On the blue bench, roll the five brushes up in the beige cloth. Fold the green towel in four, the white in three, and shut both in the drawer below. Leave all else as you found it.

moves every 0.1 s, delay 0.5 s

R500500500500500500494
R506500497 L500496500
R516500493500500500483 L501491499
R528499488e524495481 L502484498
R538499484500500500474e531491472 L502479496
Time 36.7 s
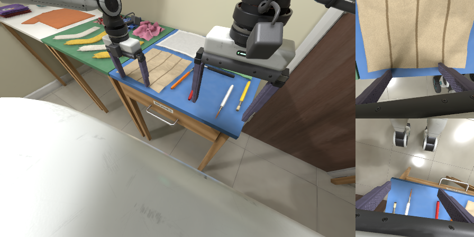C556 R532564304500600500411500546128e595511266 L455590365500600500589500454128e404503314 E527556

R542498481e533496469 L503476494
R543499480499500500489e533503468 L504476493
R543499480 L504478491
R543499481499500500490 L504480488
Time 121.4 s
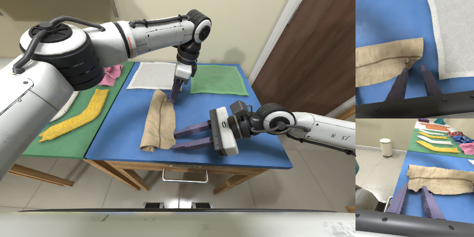C552 R502587298414550504506502600038e629551266 L498589352472596502507501600036e459523303 E500552

R529484507497505491500 L503484497497510492509
R529487509496509492500 L500486496497512494500
R527490511496512493500 L499489495498513497504
R526492513497514494500 L497491494499514498500
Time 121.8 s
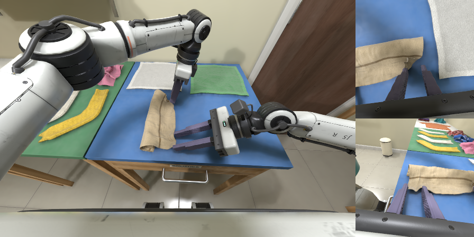C552 R504585299415553504507503600038e631548265 L499587351475597501510501600036e457520303 E500552

R526494514497515494500 L495492494498514498504
R526494515496515494500 L493493493498514498500
R526494516496514494500 L492494492498514498504
R525495517496514494500 L491494491498514498500
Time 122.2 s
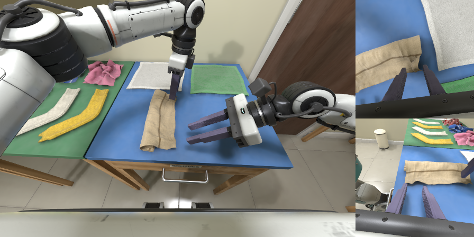C552 R516579302422562510518506598041e635541259 L500581350484599501526503597049e450518304 E500552

R525496517497515493500e502490498 L491495491498514498505
R525497518497515493500 L490496491498514498500e482496498
R525498518496514494500 L490496491498514498504
R525498518496514494500 L491496491498514498500
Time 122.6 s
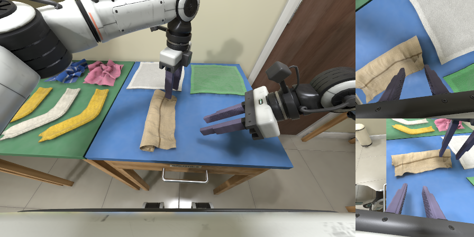C552 R528576308432570523540509591041e638537254 L497578347488599502546504589057e442517304 E500552

R524499518497514494500 L491498490498514498504
R523499518498514494500 L491499491498514498500
R523500518498515494500 L492500491498514498500
R524501518500515497500 L493500491498514499500
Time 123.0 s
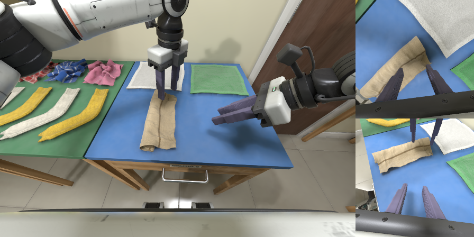C552 R539574316445577533560509580041e638533254 L493575343491600502564504577066e434515303 E500552

R524501519503515499500 L493500491499514499505
R524502520505516499500 L494500491499514499500
R523502520505516499500 L493501491499514499500
R522503521505515500500 L493502491500514499500
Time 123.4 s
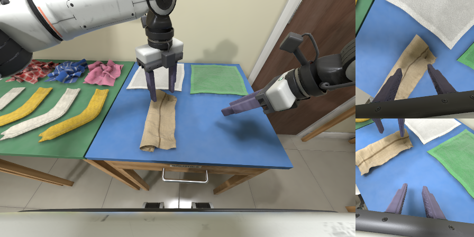C552 R549573324460583539576506565041e637532256 L489575339495600501579504561070e427516302 E500552

R522504522505515500500 L494502491500515499505
R522505522505516499500 L494503491499514499500
R521505523505516499500 L493504491499514499500e489501496
R519506524505515500500 L494504492499514499500
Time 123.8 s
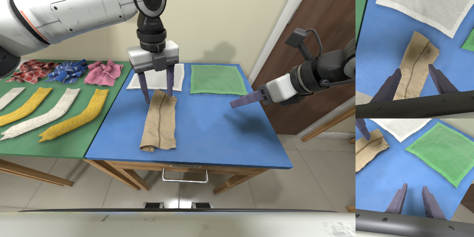C552 R560574332472582551589502545041e638533254 L486575335497600500591503542075e422518301 E500552

R518507524505515500500 L494504493499514499504
R516507524505514500500 L495506494499513499500
R513508523504512500500 L496508495500511499500
R509508520503508500500 L498511497500509500500
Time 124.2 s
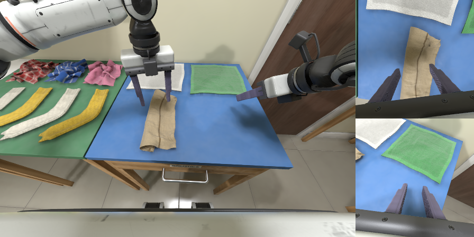C552 R569576342486578561597500524041e637534255 L484576331499600500598501522080e416519299 E500552

R505508515503505501500 L498512498500506500500
R502505509 L499508499
hold
hold
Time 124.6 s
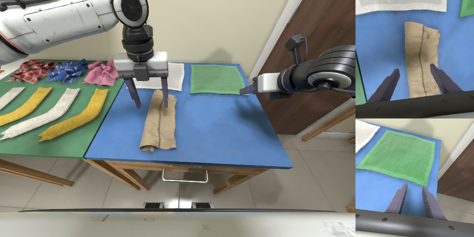C552 R577579352499573568600499502041e635536260 L481578328500600500600500501084e413521298 E500552

hold
L500503500
L500506500
L500509500
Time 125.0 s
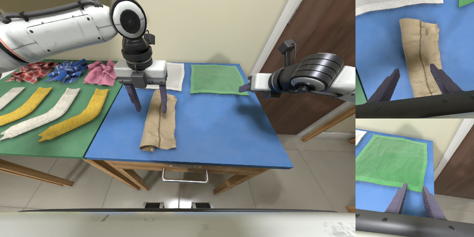C552 R579581358503571570600500496041e634538262 L481582327501600500600499494084e412523298 E500552

L500511500
L500512501
L499511501500501501500
L500511500
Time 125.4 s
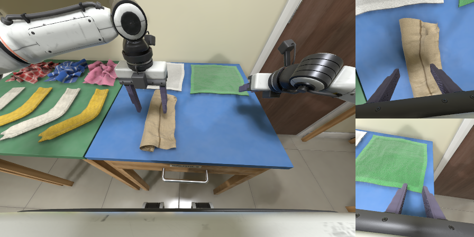C552 R579581358503571570600500496041e634538262 L481583327500600500600500494084e412523298 E500552

L500510500500500500500
L500507500
L500505501
L500503500
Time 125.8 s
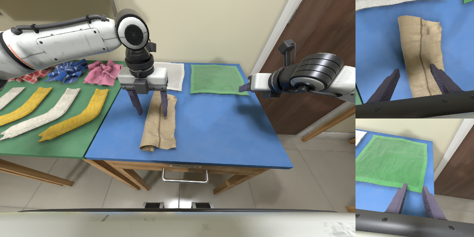C552 R579581358503571570600500496041e634538262 L480588328500600500600500494084e412526298 E500552

hold
hold
hold
L500500500500500500497
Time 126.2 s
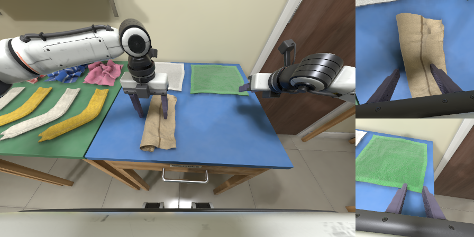C552 R579581358503571570600500496041e634538262 L481591328500600500600500494084e412527298 E500552

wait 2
L500500500500500500497
hold
L500500500500500500497
hold
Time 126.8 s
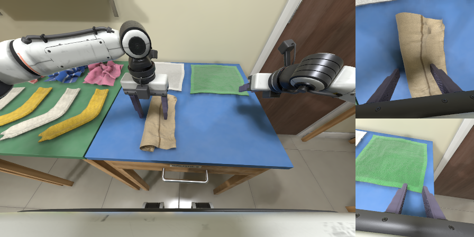C552 R579581358503571570600500496041e634538262 L481592328500600500600500494081e412528298 E500552

hold
L500500500500500500497
hold
L500500500500500500497
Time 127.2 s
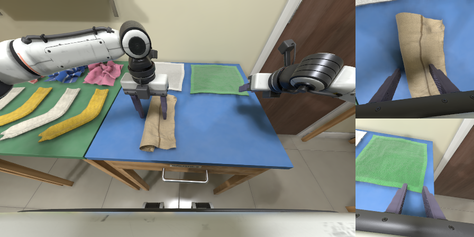C552 R579581358503571570600500496041e634538262 L480592328500600500600500494075e412528298 E500552

hold
L500500500500500500497
hold
hold
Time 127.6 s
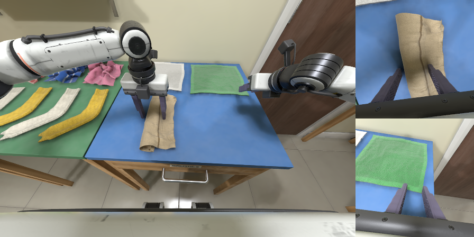C552 R579581358503571570600500496041e634538262 L480592328500600500600500494072e412528298 E500552

hold
L500500500500500500497
hold
L500500500500500500497
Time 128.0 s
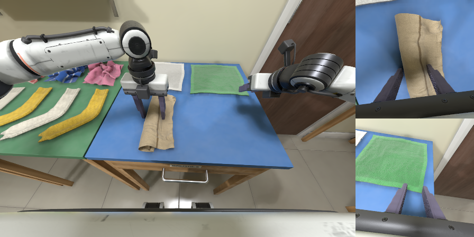C552 R579581358503571570600500496041e634538262 L481591328500600500600500494066e412528298 E500552

hold
L500500500500500500497
hold
L500500500500500500497
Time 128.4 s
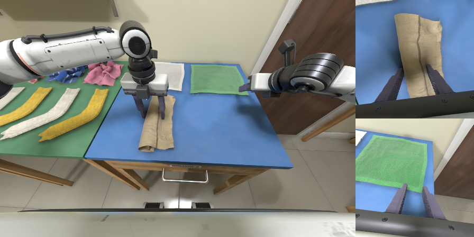C552 R579581358503571570600500496041e634538262 L481591328500600500600500494063e412528298 E500552

hold
hold
hold
L500500500500500500497
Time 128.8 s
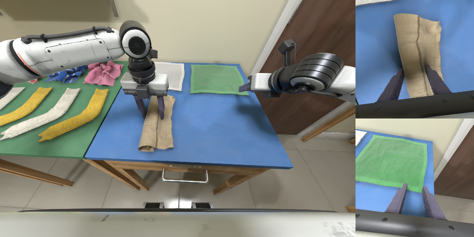C552 R579581358503571570600500496041e634538262 L481591328500600500600500494058e412528298 E500552

hold
L499501500500500500497
hold
L500501500500500500497
L500500500500500500497
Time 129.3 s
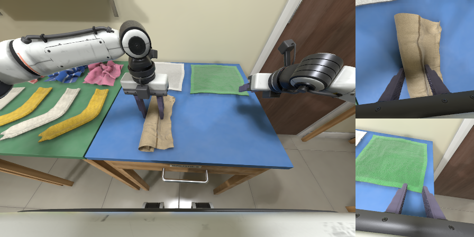C552 R579581358503571570600500496041e634538262 L481591328500600500600500494052e412528298 E500552

hold
L500500500500500500497
hold
hold
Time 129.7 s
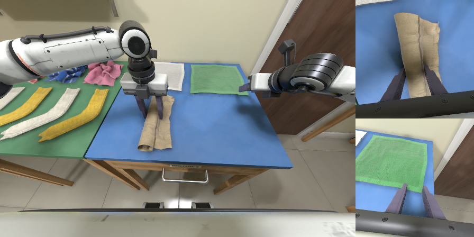C552 R579581358503571570600500496041e634538262 L480592328500600500600500494049e411528298 E500552

L500500500500500500497
hold
L500500500500500500497
hold
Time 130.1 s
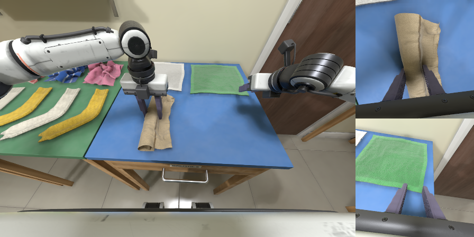C552 R579581358503571570600500496041e634538262 L480592328500600500600500494044e411528298 E500552

L500500500500500500497
hold
hold
hold
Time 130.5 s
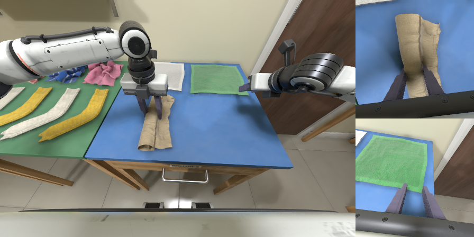C552 R579581358503571570600500496041e634538262 L480592328500600500600500494041e411528298 E500552

hold
hold
hold
hold
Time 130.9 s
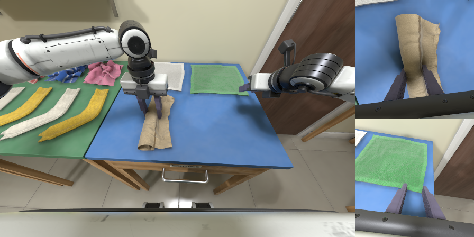C552 R579581358503571570600500496041e634538262 L480591328500600500600500494040e411528298 E500552

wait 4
L500496500
L499490500
L496483500500500500497e498489498
L493480501500500500497
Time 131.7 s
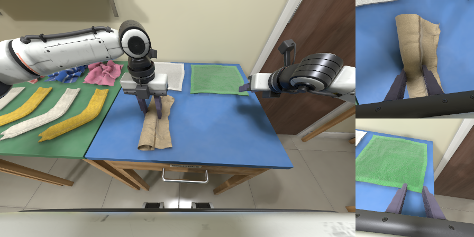C552 R579581358503571570600500496041e634538262 L480591328500600500600500494040e411528298 E500552

L490481501
L486483501500500500497
L484485500
L482488501500500501497
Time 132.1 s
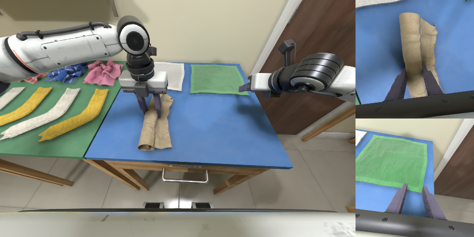C552 R579581358503571570600500496041e634538262 L480587327500600500600500494038e411525297 E500552

L484492501
L492497500500500500497
hold
L500500500500500500497
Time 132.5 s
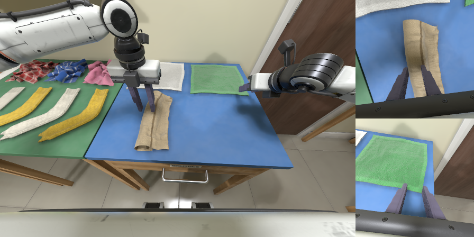C552 R579581358503571570600500496041e634538262 L474580328500600500600500494035e407522295 E500552

L500500500
L500500500500500500497
hold
L500500500500500500497
